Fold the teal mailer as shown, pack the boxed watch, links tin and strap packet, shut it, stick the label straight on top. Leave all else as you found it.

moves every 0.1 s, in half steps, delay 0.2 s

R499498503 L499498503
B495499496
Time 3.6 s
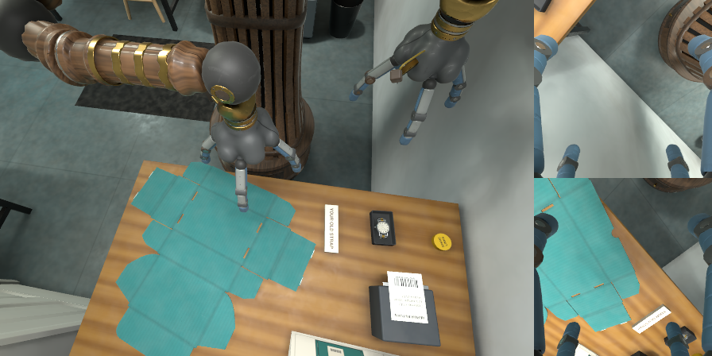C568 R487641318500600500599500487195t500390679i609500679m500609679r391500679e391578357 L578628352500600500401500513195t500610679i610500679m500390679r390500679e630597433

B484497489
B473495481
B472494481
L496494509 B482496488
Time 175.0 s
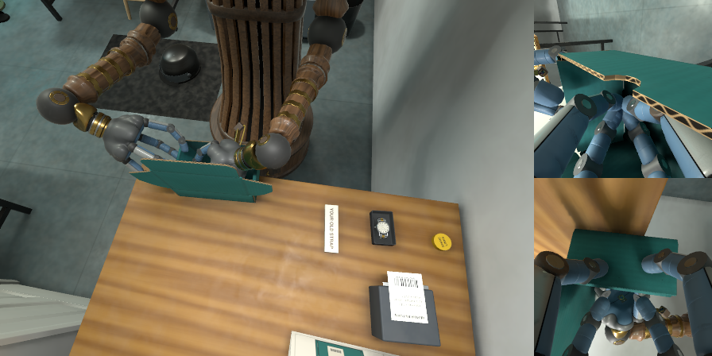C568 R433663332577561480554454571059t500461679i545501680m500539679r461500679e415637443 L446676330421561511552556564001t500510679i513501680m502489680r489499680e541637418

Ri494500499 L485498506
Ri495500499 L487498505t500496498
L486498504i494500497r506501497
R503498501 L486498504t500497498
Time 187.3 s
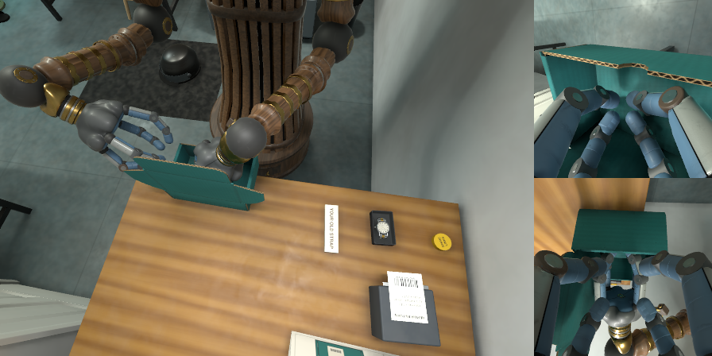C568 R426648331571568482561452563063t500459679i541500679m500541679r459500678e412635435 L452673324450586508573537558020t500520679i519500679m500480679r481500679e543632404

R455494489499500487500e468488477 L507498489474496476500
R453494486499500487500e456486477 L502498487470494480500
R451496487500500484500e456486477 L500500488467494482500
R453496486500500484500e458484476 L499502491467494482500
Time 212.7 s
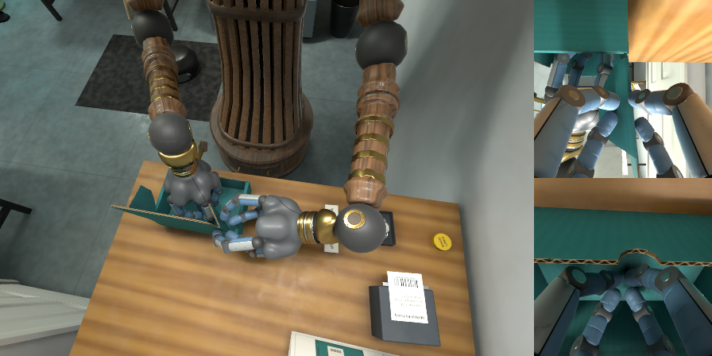C568 R452676299500596472560478423014t500484679i517498679m500517679r483500679e419628416 L476645281413547513523563425024t500523678i519500675m502479676r466501677e563611373

hold
hold
Ri502498501
Ri503498502
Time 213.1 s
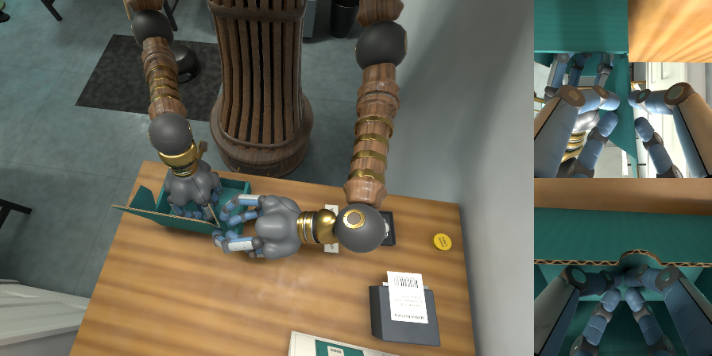C568 R452677299500596472560478423013t500484678i517498679m500517679r483500679e419628416 L475645281413547513523563425024t500523677i519500675m502479676r467501677e562611373

Ri503499502
hold
Lt500497499
Ri503500502 L494498506t500500499i503500501m498499500r500499500
L496498509t500507501i510500503m498492502r498499501
L500500512t500513501i517500503m498485502r496499501
Ri503501502 L505500513t500514502i516500503m498483503r496500502
Rt500489506 L518500508t500510501i511500501m497485502r496499501
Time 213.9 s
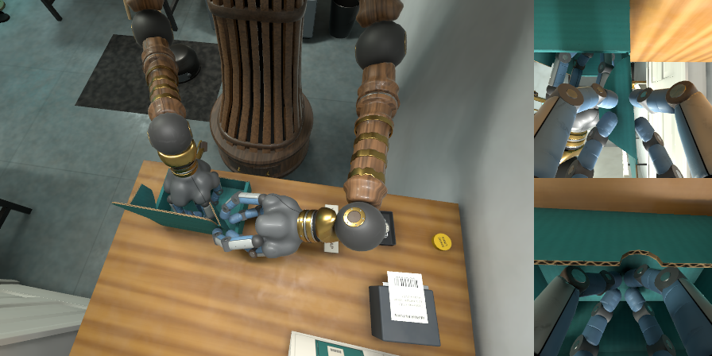C568 R452677299500596472560478423013t500484678i517498679m500517679r483500679e419628416 L476645282413547513522562425030t500526678i524500677m502476676r466500678e563611374

L534500499t500504500m497489502
L549500492m497492501r499499500e523490496
Rt500488506 L558500492m498495501e528488496
Rt500487506i503501503 L560500493m500500501r501500500e523488496
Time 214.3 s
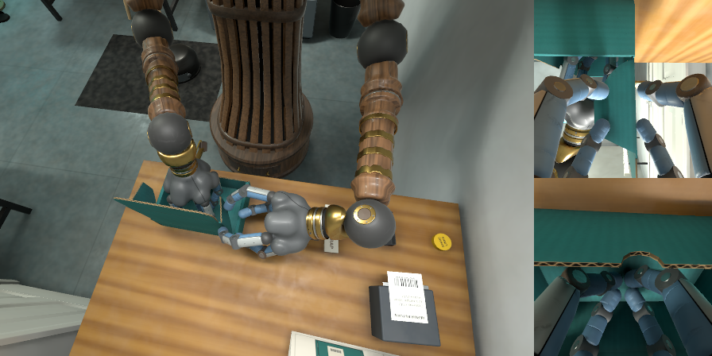C568 R452677299501596472560478423012t500485678i517499679m500517679r483500679e419628416 L481645283413547513522563425059t500538679i538500679m500460679r461500679e564612376

L559500494m501504500e520488495
L541498495
Rt500487506i505501502 Lm501504499
hold
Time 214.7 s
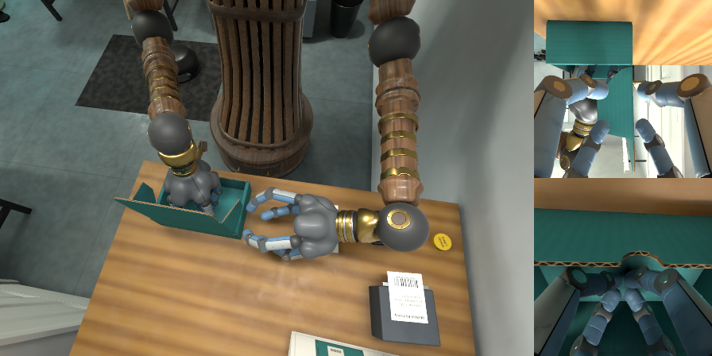C568 R452677299500596472560478423012t500485678i515500679m500517679r483500679e419628416 L494645281412546513522563425059t500538679i538500679m499459680r462500679e570610375

hold
hold
Rt500486507i506499503
hold
Rt500485507i507499503 L497502502
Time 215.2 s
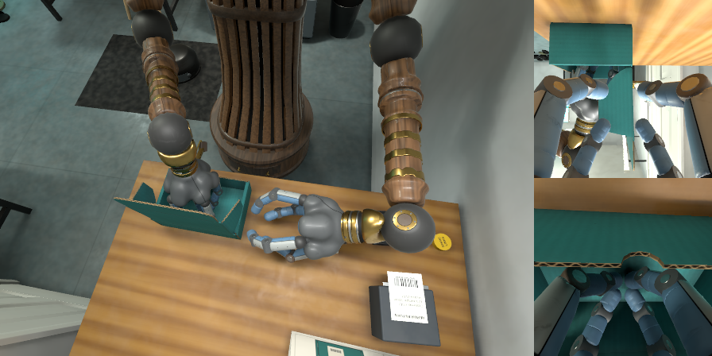C568 R452677299500596472560478423012t500485678i516501679m500517679r483500679e419628416 L495645281413547513522563425057t500538679i538500679m500462679r462500679e571610375

hold
Ri507499503
hold
Rt500485507i507498503
L494498501t500504500i504500500m500496500r496500500
L473498502500502500500
Rt500485507i507498503 L455500503500504500500
